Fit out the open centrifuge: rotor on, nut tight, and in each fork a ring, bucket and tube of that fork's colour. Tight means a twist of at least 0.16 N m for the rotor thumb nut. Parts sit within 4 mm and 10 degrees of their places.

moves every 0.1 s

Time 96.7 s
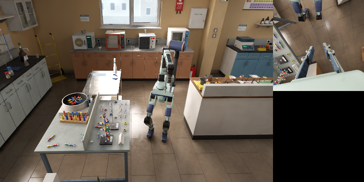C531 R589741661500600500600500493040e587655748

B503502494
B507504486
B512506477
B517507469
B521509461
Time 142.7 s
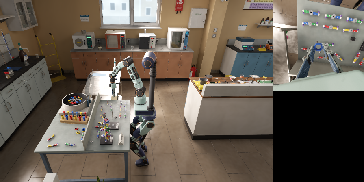C531 R427791718500600500543500410033e479662678

R495448464500502500500
R494448464500502500500
R494447464499502499500
R494447465
R494446465499502500500
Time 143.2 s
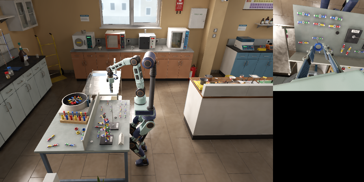C531 R424762699500600501540501408033e499656669

R494446465
R494449462499502500500
R493455457
R494467457499501499500
R495483461
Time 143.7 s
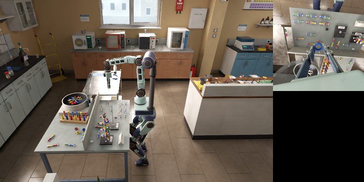C531 R421737678500600501537501407033e507655667

R496499471
R498513483
R499516492
R499509497
hold
